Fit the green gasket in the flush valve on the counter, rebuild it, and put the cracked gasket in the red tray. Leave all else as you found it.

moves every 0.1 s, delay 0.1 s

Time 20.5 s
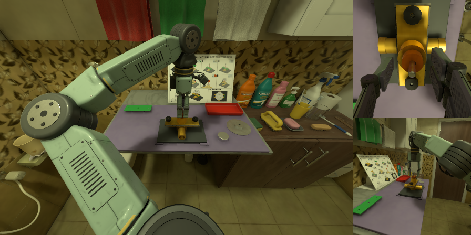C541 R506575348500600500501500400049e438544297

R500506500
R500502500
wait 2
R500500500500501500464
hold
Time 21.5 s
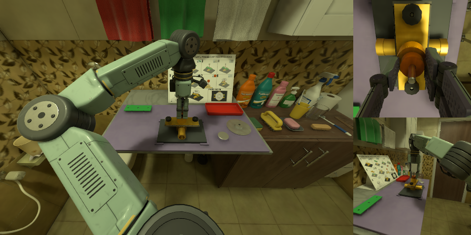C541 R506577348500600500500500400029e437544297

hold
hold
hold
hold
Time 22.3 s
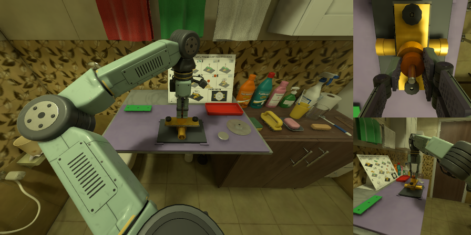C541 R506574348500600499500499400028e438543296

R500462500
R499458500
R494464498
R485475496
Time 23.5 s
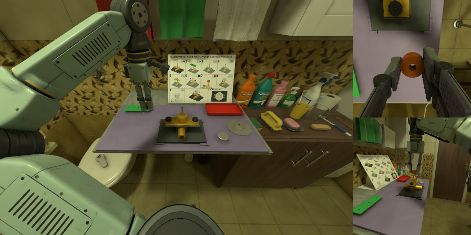C541 R470564340500600500500500400028e425541271

R480544496e484522481
R487548497e489513480
R494549499e492510484
R498550499
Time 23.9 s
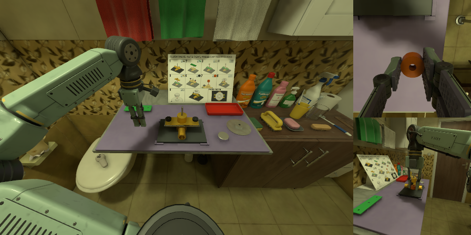C541 R464585338500600500500500400028e420548263

R499542500
R500533500
R500522500
R500514500
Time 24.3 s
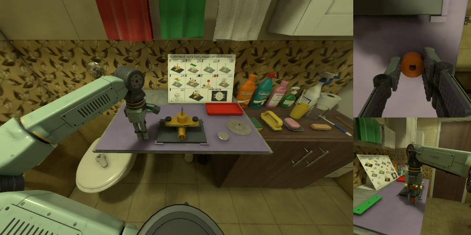C541 R463600338500600500500500400028e417555262

R500507500
hold
hold
R500500500500500500514
hold
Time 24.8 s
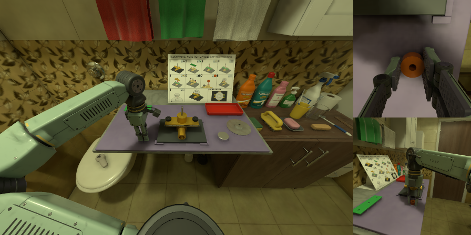C541 R463602338500600500500500400028e417556262

hold
hold
hold
hold
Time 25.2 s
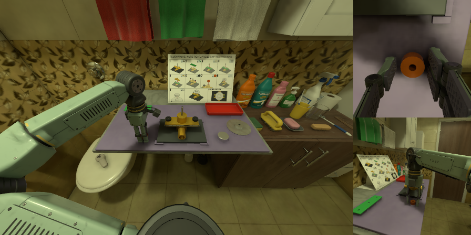C541 R463602338500600500500500400042e417556262

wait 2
R501487500
R502472501
R507461502
R514456505
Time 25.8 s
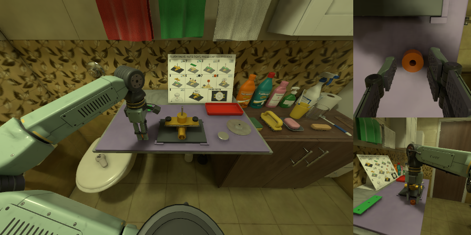C541 R464594338500600500500500400042e419551264

R525460509
R535468512
R542479515
R544488516
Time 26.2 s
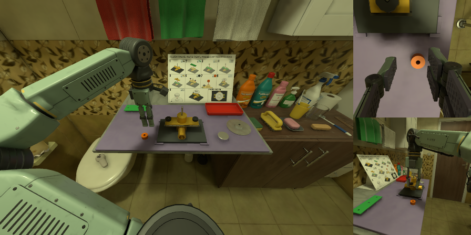C541 R476578343500600500500500400042e427541275

R537495514
R526499509501499499500e512491515
R513500504
R504500501
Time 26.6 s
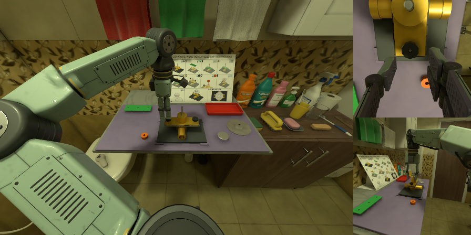C541 R491576348500600500501500400042e433537283

hold
hold
hold
hold
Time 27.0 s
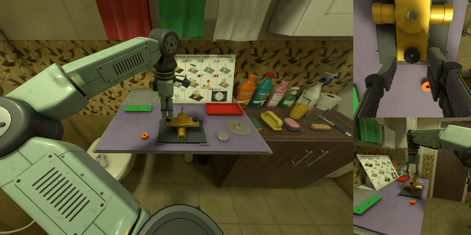C541 R491576348500600500501500400042e432537283

R500506501500514500493
R500512501500527500500
R500515500500533500500
R500515499500532501500
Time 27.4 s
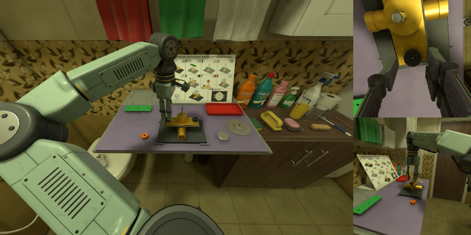C541 R491579348500600500475501403035e431541284

R500513500500521501500
R500510500500508500500
R500506500
R500502500
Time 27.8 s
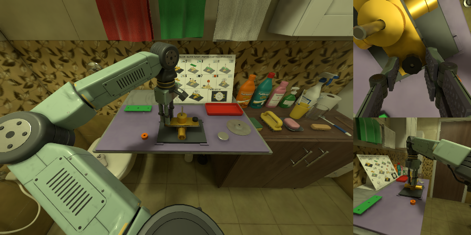C541 R491585348500600500450500413035e429548287

hold
hold
R500500500500500500475
hold
hold
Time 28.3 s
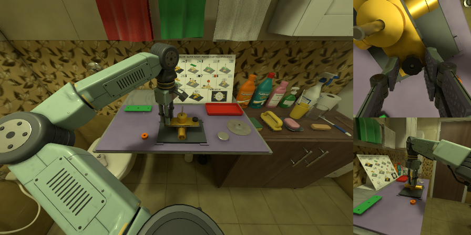C541 R491585348500600500451500413028e429548287

hold
hold
hold
hold
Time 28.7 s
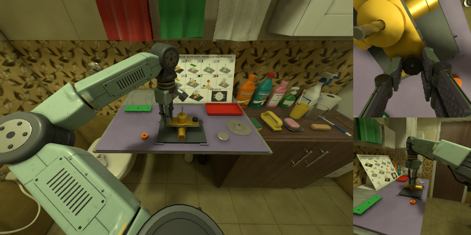C541 R491585348500600501451501413025e429548287

hold
hold
hold
R500500500499487500500
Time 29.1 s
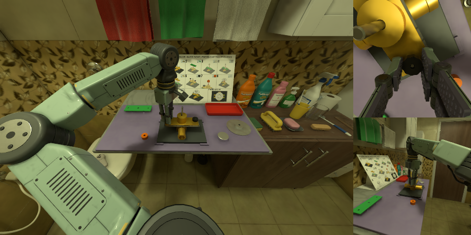C541 R491585348500600501451501413025e429548287

R500500500499473500500
R500500500499460500500
R500500500499448500500e504484492
R500500500499443500500e504488494
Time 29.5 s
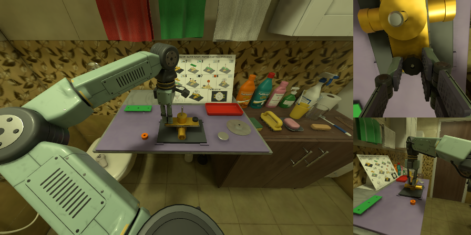C541 R491585348500600500495500400025e430544285

R500500500499443500500e501497499
R500500500499443500500e499502501
R500500500499443500500e500499500
R500500500500442500500e500500500
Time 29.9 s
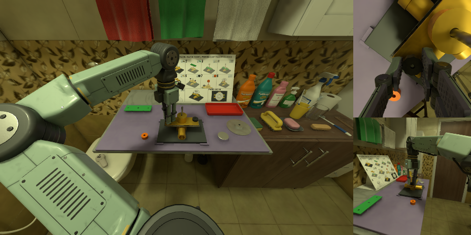C541 R491585348500600500580500440025e431541283

R500500500500441499500e500500499
R500500500500442499500e500500499
R500500500500443500500e498505502
R500500500500443500500e499500500
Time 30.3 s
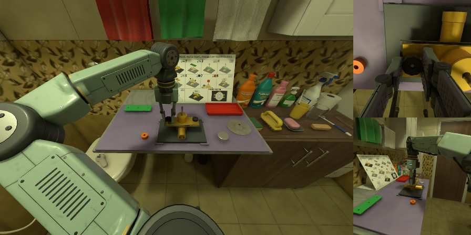C541 R491584348500600500597500523025e430541284

R500499500500442500500e500498498
R500499500500442500500e499502500
R500499500500443500500e500499499
R500499500500442500500e500499499
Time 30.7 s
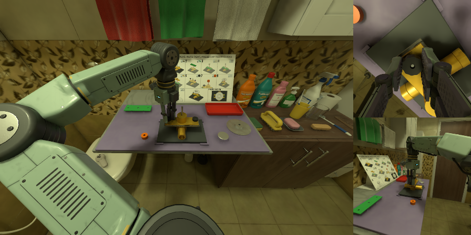C541 R491584348500600500544500590025e431541283

R500499500500442500500e500497498
R500499500500443500500e500496497
R500499500500447500500
R500499500500467500500
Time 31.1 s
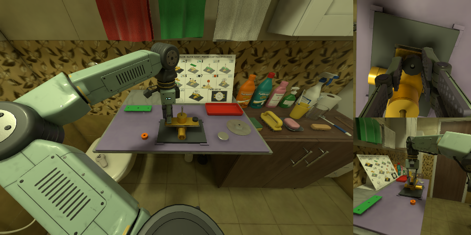C541 R491584348500600500462500592025e432538282

R499500500500488500500
hold
hold
R499499500500512500510e497509504
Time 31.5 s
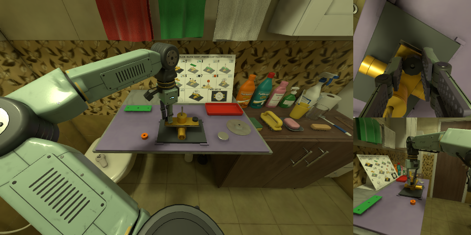C541 R491584348500600500452500588025e432537281

R499499500500526500509
R499499500500541500500
R500500500500552500500
R501501500500556500500
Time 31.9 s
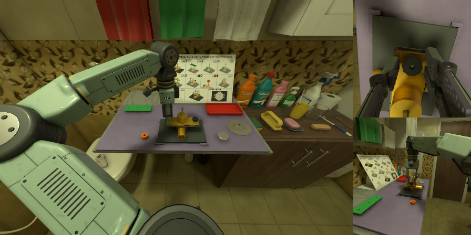C541 R491584348500600500508500600034e430544285

R501501500501555500500
R500500500501555500500e499510506
R500500500500557501500e501499501
R500500500500557501500e501500501
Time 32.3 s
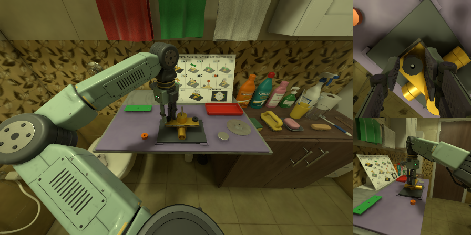C541 R491584348500600500580500560034e429549288

R500500500500558500500e500500500
R500500501500556500500e500501501
R500500500500556500500e500499499
R500500500500557500500e500499499
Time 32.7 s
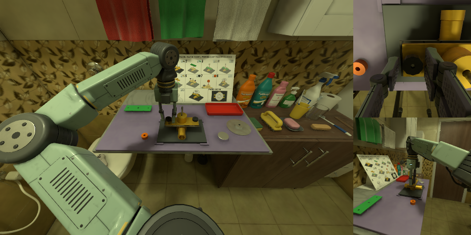C541 R491584348500600500597500478034e429550288

R500500500500557500500e500500500
R500500500500557500500e500498499
R500500500500558500500e500502501
R500500500500556500500e500500500
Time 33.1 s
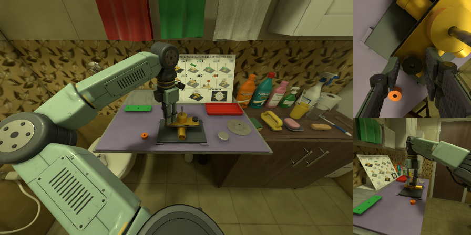C541 R491584348500600500546500411034e429550288

R500500500500557500500e500500500
R500500500500556500500e500500500
R500500500500556500500e500499499
R500500500500557500500e500501501
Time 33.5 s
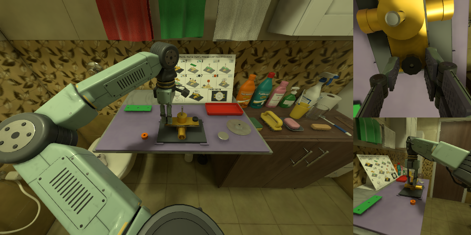C541 R491584348500600500462500407034e429549288

R500500500500556500500e500498499
R500500500500556500500e500501501
R500500500500557500500e500500500
R500500500500556500500e500499499
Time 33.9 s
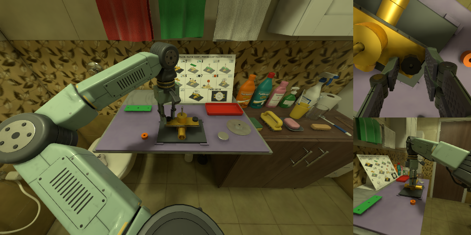C541 R491584348500600500405500467034e429550288

R500500500500558500500e500500500
R500500500500557500500
R500500500500553500500e499511506
R500501500500533500500
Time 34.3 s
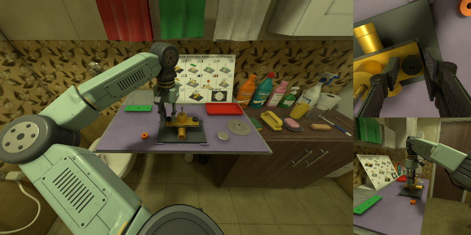C541 R491584348500600500413500549034e429553289

R500500500
hold
hold
R500500500500488500476e501492496
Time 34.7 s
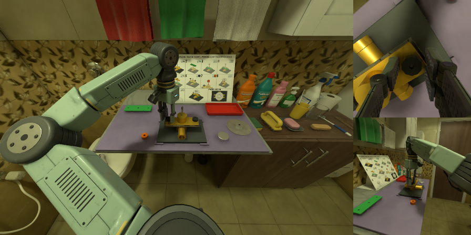C541 R491584348500600500418500558034e429553290

R501500500500474500500
R501500499500460500500
R500500500500450500500
R500500500500444500500e505474486
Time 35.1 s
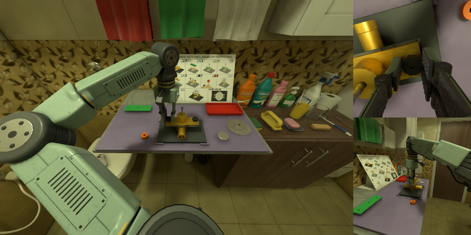C541 R491584348500600500400500505025e430546286

R500500500500444500500e504482491
R500500500500445500500e502491496
R500500500500445500500e501498500
R500500500500442500500e500502501
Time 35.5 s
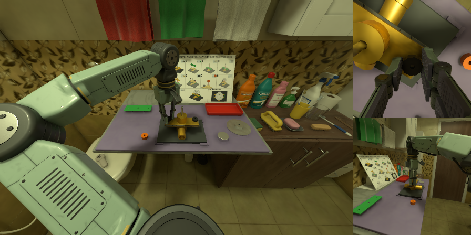C541 R491584348500600500430500428025e431541283

R500500500500442500500e500500500
R500500500500445500500e500500500
R500500500500443500500e500500500
R499500500500443500500e500500500
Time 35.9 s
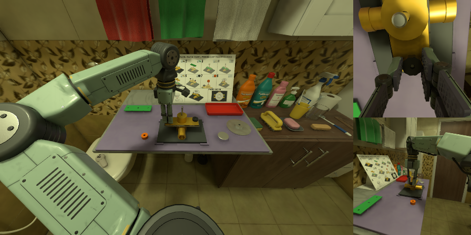C541 R491584348500600500509500400025e431541284

R499500500500443500500e499501500
R499500500500443500500e500500500
R499500500500444500500e499501500
R500500500500443500500e500500500
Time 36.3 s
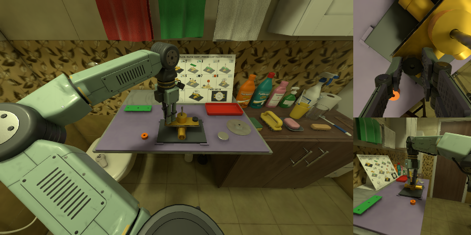C541 R491584348500600500582500442025e431541284

R500499500500444500500e500498498
R500499500500444500500e499502500
R499499500500443500500e499500499
R500499500500445500500e500498498
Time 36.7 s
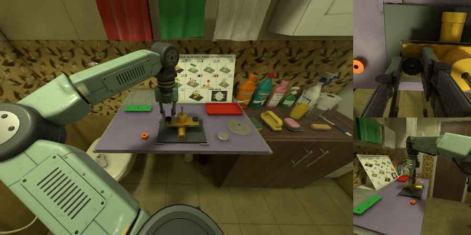C541 R491584348500600500597500524025e431541283

R500499500500444500500e499503501
R500499500500444500500e500499499
R500499499500443500500e500498498
R500499500500443500500e499503501
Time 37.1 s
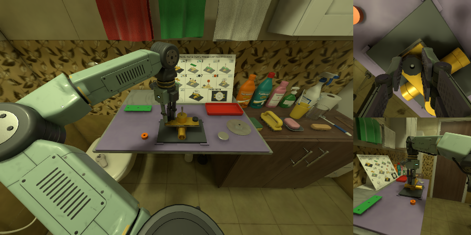C541 R491584348500600500546500589025e431541283

R500499500500443500500e500498498
R500499500500444500500e503487493
R500499500500448500500e502492496
R500499500500467500500
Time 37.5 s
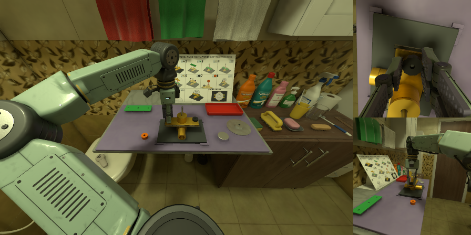C541 R491584348500600500465500594025e431539282

Re500501500
hold
hold
hold
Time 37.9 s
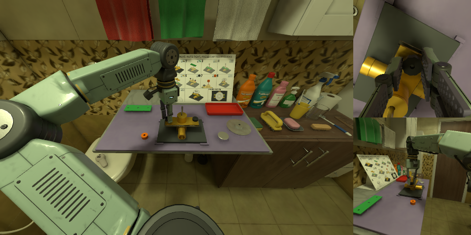C541 R491584348500600500455500589025e431539282

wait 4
R500498500500512500510
R499499500500526500509
R499499500500539500500
R500500500500550500500
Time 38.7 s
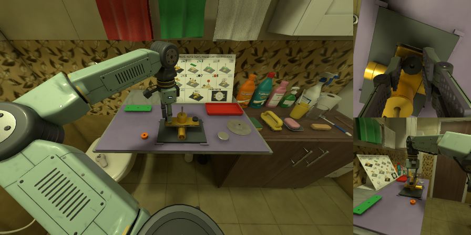C541 R491584348500600500480500598034e430543284

R501500500500556500500e496526515
R500501500500556501500e498513508
R500501500500558501500e499505503
R500500500500556500500e500500500
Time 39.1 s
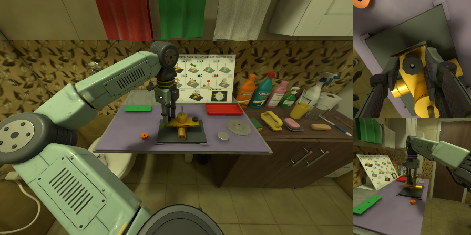C541 R491584348500600500560500580034e429550288

R500500500500556500500e500499499
R500500500500556500500e500500500
R500500500500556500500e500499499
R500500500500556500500e500502501
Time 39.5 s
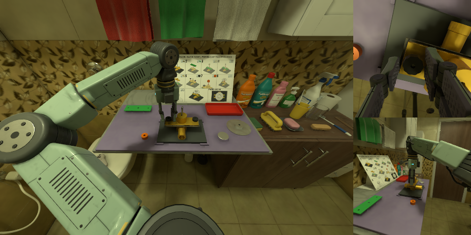C541 R491584348500600500600500506034e429549288

R500500500500555500500e500499499
R500500500500556500500e500500500
R500500500500557500500e500500500
R501500500500557500500e500499499
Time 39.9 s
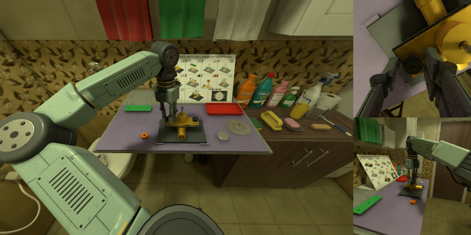C541 R491584348500600500570500429034e429549288

R500500500500556500500e499501500
R500500500500557500500e500498499
R500500500500556500500e500500500
R500500500500556500500e500500500
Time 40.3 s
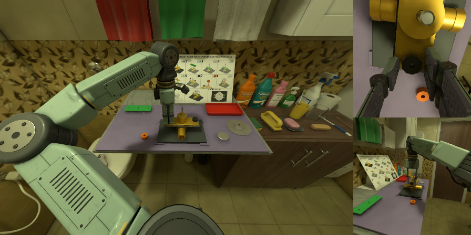C541 R491584348500600500492500400034e429549288

R500500500500557500500e500500500
R500500500500557500500e500501500
R500500500500557500500e500499499
R500500500500557500500e500501501
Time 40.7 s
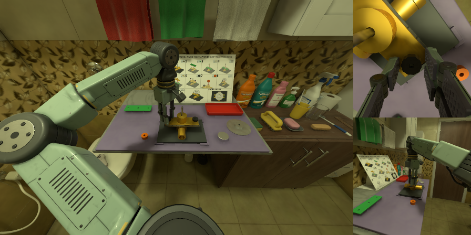C541 R491584348500600500420500440034e429549288

R500500500500557500500e500499500
R500500500500557500500e500505503
R500499500500556500500e500504502
R500500500500552500500e500503502
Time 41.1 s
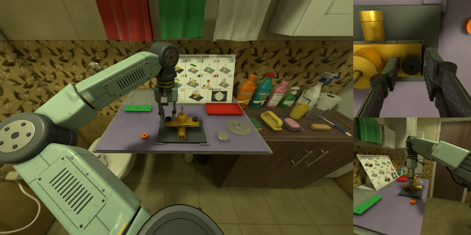C541 R491584348500600500403500524034e429551289

R500500500500531501500
R500500500500511500500
hold
hold
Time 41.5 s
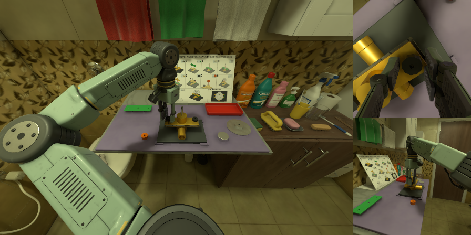C541 R491584348500600500419500559034e429552289

hold
hold
R500501500
hold
R500501500
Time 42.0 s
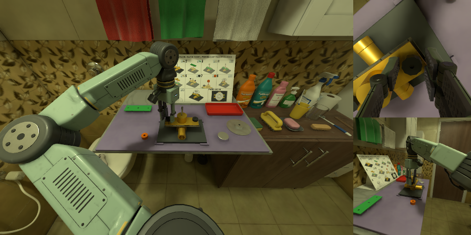C541 R491584348500600500419500559034e429552289

hold
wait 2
R500500500500488500476
R501500500500474500500
R501500500500461501500
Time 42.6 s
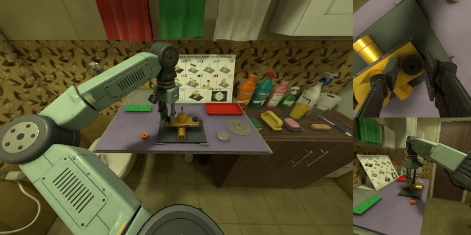C541 R491584348500600500412500547031e429550288

R500499500500450500500e504476487
R500499500500444500500
R500499500500444500500e503487493
R500499500500444500500e501494497
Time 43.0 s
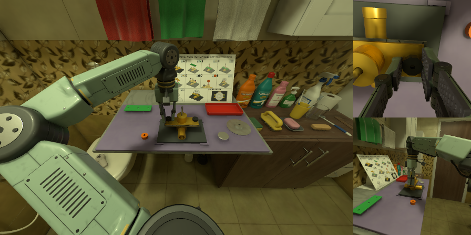C541 R491584348500600500403500474025e431541284

R500499500500443500500e500498499
R499499500500444500500e499503501
R499499500500444500500e501498499
R499499500500443500500e500499499
